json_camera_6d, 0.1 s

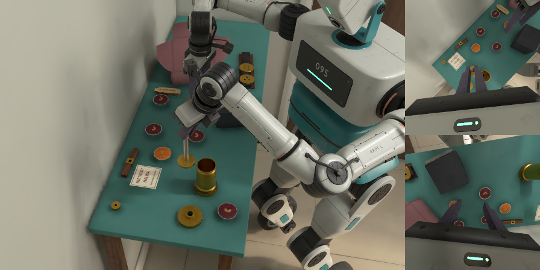R -8 -130 1346, -1 70 72, -44 64 -63, 67. L -43 -7 1087, -29 41 86, 74 -48 48, 12. Base. Camera 1025, 1 -70 -72
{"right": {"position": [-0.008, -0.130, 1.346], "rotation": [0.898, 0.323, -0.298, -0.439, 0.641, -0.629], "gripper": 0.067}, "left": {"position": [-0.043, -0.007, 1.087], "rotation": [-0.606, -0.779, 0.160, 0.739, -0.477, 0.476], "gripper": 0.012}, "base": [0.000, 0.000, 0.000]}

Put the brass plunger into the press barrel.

{"right": {"position": [-0.008, -0.130, 1.346], "rotation": [0.898, 0.324, -0.297, -0.439, 0.642, -0.629], "gripper": 0.067}, "left": {"position": [-0.025, 0.008, 1.078], "rotation": [-0.561, -0.806, 0.186, 0.780, -0.441, 0.443], "gripper": 0.000}, "base": [0.000, 0.000, 0.000]}
